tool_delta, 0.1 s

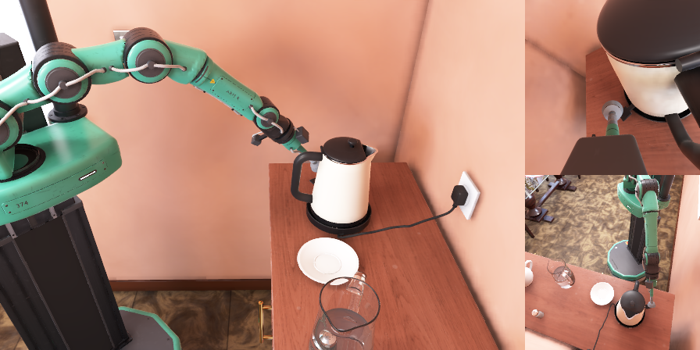R 156 705 992, 58 77 26, -7 37 -93, 40. Camera 795, 0 60 80, 100 1 0

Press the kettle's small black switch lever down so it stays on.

R492511528501502497500
